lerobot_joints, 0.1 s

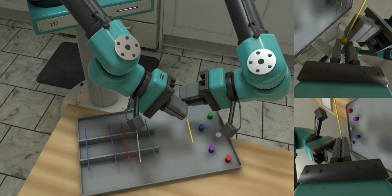R joints -13 57 74 68 23 -30, 777 60 119, 49 71 -51, -8 -54 -84, 1. L joints -2 69 40 36 99 163, 740 91 114, -44 -77 -46, -10 -47 88, 13. Camera 1149 -158 659, -61 22 -76, 34 94 0
{"right_j1.pos": -13.3, "right_j2.pos": 57.0, "right_j3.pos": 74.2, "right_j4.pos": 67.6, "right_j5.pos": 23.3, "right_j6.pos": -30.2, "right_grip.pos": 1, "left_j1.pos": -2.1, "left_j2.pos": 69.4, "left_j3.pos": 40.1, "left_j4.pos": 36.3, "left_j5.pos": 99.5, "left_j6.pos": 163.0, "left_grip.pos": 14}

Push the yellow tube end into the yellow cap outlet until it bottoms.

{"right_j1.pos": -13.4, "right_j2.pos": 57.1, "right_j3.pos": 74.3, "right_j4.pos": 67.0, "right_j5.pos": 23.9, "right_j6.pos": -29.6, "right_grip.pos": 0, "left_j1.pos": -2.0, "left_j2.pos": 69.6, "left_j3.pos": 39.7, "left_j4.pos": 36.5, "left_j5.pos": 99.2, "left_j6.pos": 163.1, "left_grip.pos": 0}
